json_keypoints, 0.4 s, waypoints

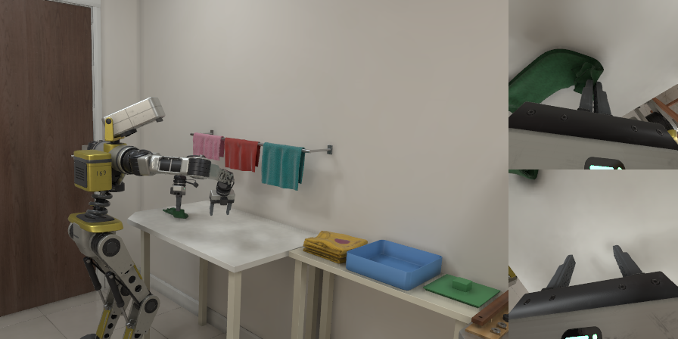R 428 -292 95, 17 39 -91, 91 -42 0, 71. L 391 3 54, -16 -15 -97, -70 -67 22, 4. Base. Camera -915 -1939 649, 68 72 -16, 73 -68 4
{"right": {"points": [407.4, -338.9, 203.6, 387.1, -273.6, 95.1, 469.6, -311.4, 94.8]}, "left": {"points": [410.2, 21.7, 171.0, 382.2, -4.8, 56.7, 399.3, 11.5, 51.3]}, "base": [0.0, 0.0, 0.000]}

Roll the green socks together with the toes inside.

{"right": {"points": [407.5, -338.7, 203.6, 387.2, -273.4, 95.0, 469.6, -311.2, 94.8]}, "left": {"points": [443.6, 63.5, 162.9, 400.1, 13.3, 62.4, 411.5, 26.7, 52.8]}, "base": [-0.2, 0.0, 0.000]}
